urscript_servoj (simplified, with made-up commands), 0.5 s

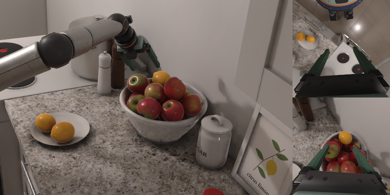R joints -30 124 16 71 -71 49 -9, 556 -583 225, 55 -25 -80, 4 -94 33, 80. L joints 145 4 -105 74 -35 97 -113, 347 -21 353, 0 0 -100, 0 100 0, 80. Torso joints 373. Camera -765 -993 920, 82 25 -51, 33 -94 7
right: servoj([-0.5177, 2.1612, 0.2761, 1.2421, -1.2306, 0.8497, -0.1657])
right: rq_move(1)
left: servoj([2.5277, 0.0637, -1.8334, 1.2915, -0.6126, 1.6985, -1.9804])
left: rq_move(0)
set_torso([0.373])

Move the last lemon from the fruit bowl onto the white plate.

right: servoj([-0.6181, 2.2190, 0.2991, 1.1441, -1.2123, 0.8202, -0.1282])
left: servoj([2.5265, 0.0636, -1.8336, 1.2901, -0.6125, 1.6991, -1.9812])
